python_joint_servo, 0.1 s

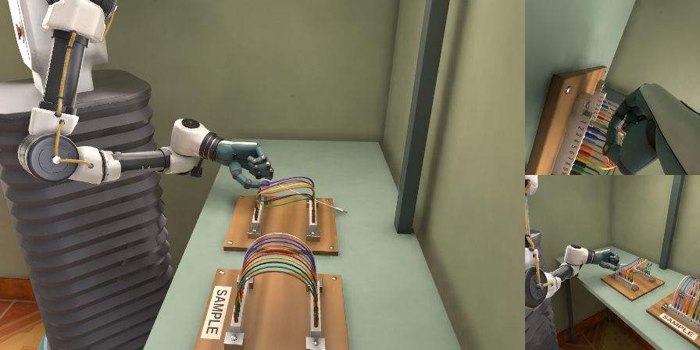R joints -30 11 111 -67 -59 15, 266 -431 59, -8 -93 -36, 100 -9 -1, 0, tips 17 39 107, 19 51 108, 6 44 74, -10 40 66, -21 39 59. Torso joints 366. Base. Camera -226 -1154 513, 51 74 -44, 82 -57 -1
arm.servo_j([-0.517, 0.198, 1.931, -1.166, -1.023, 0.265])
arm.gripper.move(0.000)
arm.move_thumb(0.017, 0.039, 0.107)
arm.move_index(0.019, 0.051, 0.108)
arm.move_middle(0.006, 0.044, 0.074)
arm.move_ring(-0.010, 0.040, 0.066)
arm.move_little(-0.021, 0.039, 0.059)
torso.move(0.366)
base.move(0.000, 0.000, 0.000)

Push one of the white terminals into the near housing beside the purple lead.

arm.move_thumb(0.021, 0.063, 0.089)
arm.move_index(0.025, 0.028, 0.088)
arm.move_middle(0.006, 0.044, 0.071)
arm.move_ring(-0.010, 0.040, 0.063)
arm.move_little(-0.020, 0.039, 0.056)
